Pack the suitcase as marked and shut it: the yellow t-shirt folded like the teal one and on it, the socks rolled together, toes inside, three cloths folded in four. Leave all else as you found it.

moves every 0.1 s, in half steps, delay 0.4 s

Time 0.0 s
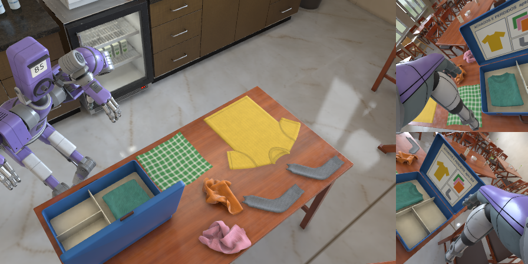C549 R348754418500600500588500452096t515488623i521606624m504606625r487607622e274754447 L416756490500600500412500548096t515512623i521394624m504394625r487393622e403753561

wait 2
B500502500
B501503499
B502505498
B502507498
B503508498
B503509498
B503511497
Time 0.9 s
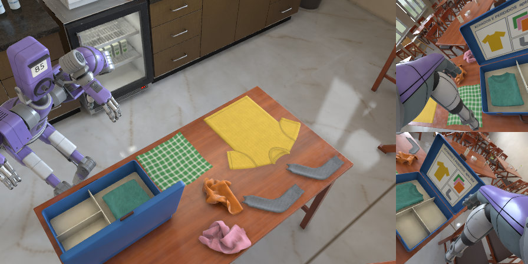C549 R348754419500600500588500452096t515488623i521606624m504606625r487607622e274754448 L416756491500600500413500549096t515512623i521394624m504394625r487393622e404753562

B504513497
B505515496
B505516496
B505517495
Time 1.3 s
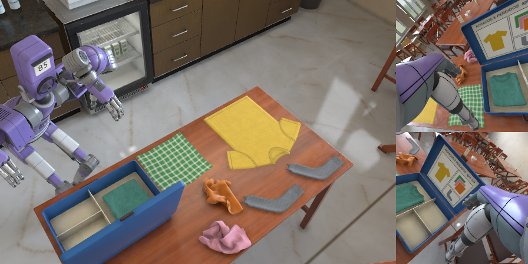C549 R350754421500600500587500451096t515488623i521606624m504606625r487607622e277754451 L419756493500600500413500549096t515512623i521394624m504394625r487393622e407753564

B506519495
B507521495
B507521495
B507522494
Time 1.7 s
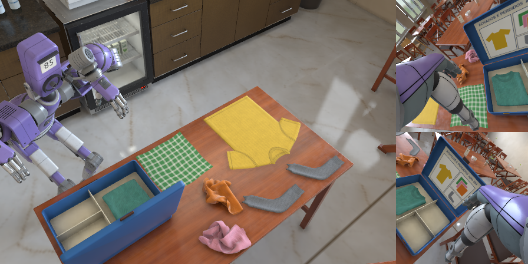C549 R354754426500600500587500450096t515488623i521606624m504606625r487607622e281754456 L423756496500600500414500550096t515512623i521394624m504394625r487393622e412753568

B507524493
B508525493
B509527493
B509528493
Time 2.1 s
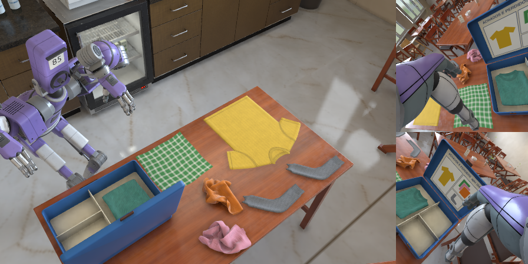C549 R359754432500600500586500448096t515488623i521606624m504606625r487607622e286754463 L430756501500600500414500552096t515512623i521394624m504394625r487393622e420753573

B509529493
B510530492
B510532491
B510532491
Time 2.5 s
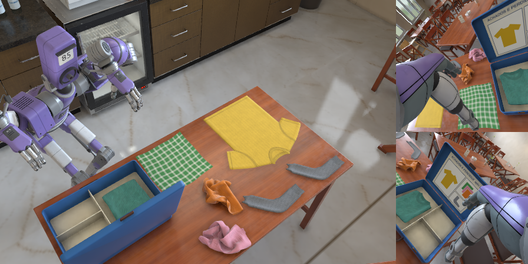C549 R364754438500600500585500447096t515488623i521606624m504606625r487607622e291755470 L436756506500600500415500553096t515512623i521394624m504394625r487393622e426753577

B510533492
B511533492
B511535491
B511535490
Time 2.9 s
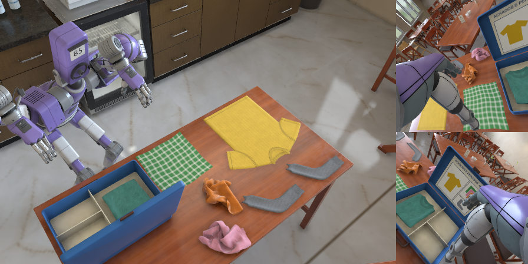C549 R372754446500600500583500445096t515488623i521606624m504606625r487607622e299755480 L445756513500600500417500555096t515512623i521394624m504394625r487393622e437753584

B512537490
B512537491
B512538490
B512538490
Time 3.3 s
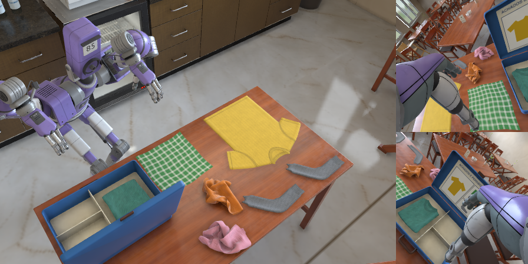C549 R380754455500600500582500443096t515488623i521606624m504606625r487607622e309755490 L456756519500600500418500558096t515512623i521394624m504394625r487393622e449753591

B513538490
B513539490
B513539490
B513541489
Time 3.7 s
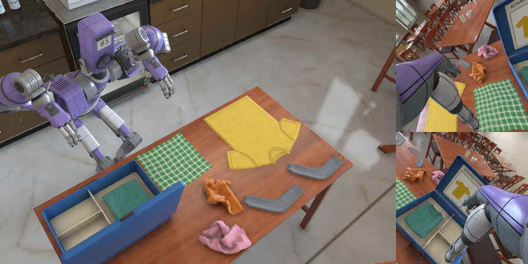C549 R390754465500600500580500440096t515488623i521606624m504606625r487607622e319755502 L467756527500600500420500560096t515512623i521394624m504394625r487393622e463753598

B513540489
B513540489
B513541489
B513540490
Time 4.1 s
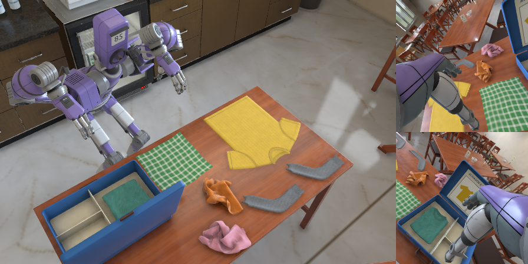C549 R400754474500600500578500438096t515488623i521606624m504606625r487607622e331755514 L480756534500600500422500563096t515512623i521394624m504394625r487393622e477753605

B513540490
B513541489
B513541489
B513540490
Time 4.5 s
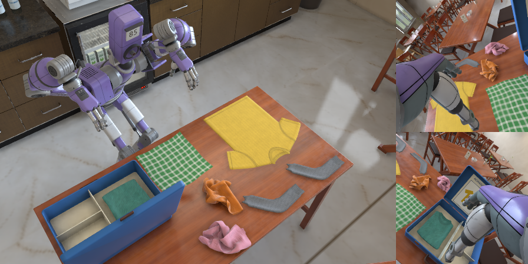C549 R413753485500600500576500435096t515488623i521606624m504606625r487607622e347755529 L494756542500600500424500565096t515512623i521394624m504394625r487393622e496753614

B513540490
B513540489
B513540489
B512539490
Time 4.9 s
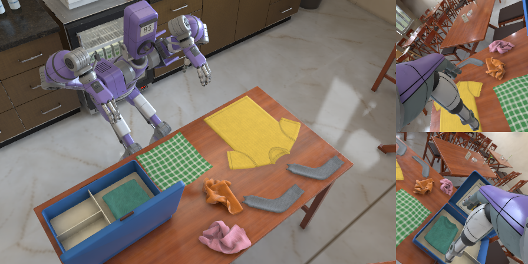C549 R424753495500600500574500432096t515488623i521606624m504606625r487607622e359754540 L507756549500600500427500568096t515512623i521394624m504394625r487393622e512753620

B512538490
B512537490
B512537490
B512536491
